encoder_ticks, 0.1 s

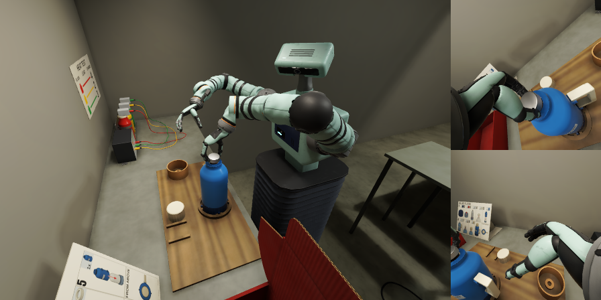R joints 78 86 -56 121 -104 42 -112, 506 -143 307, 0 74 -67, 100 0 1, 73, tips 12 -4 105, 18 82 105, 4 82 105. L joints 129 52 -97 117 110 -91 131, 466 56 274, -2 -1 -100, -98 -18 3, 36, tips 13 -13 105, 12 -61 105, 3 -62 105. Torso joints 224. Base. Camera 639 661 707, -29 -79 -54, -94 34 1
2939,3022,1407,3426,861,2526,776,73,12,-4,105,18,82,105,4,82,105,3517,2641,941,3384,3295,1016,3533,36,13,-13,105,12,-61,105,3,-62,105,224,0,0,2048

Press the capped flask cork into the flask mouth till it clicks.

2939,3023,1407,3426,861,2526,776,73,12,-4,104,18,82,105,4,83,105,3507,2639,937,3391,3276,1023,3543,21,17,-55,87,17,-33,95,4,-46,100,224,0,0,2048
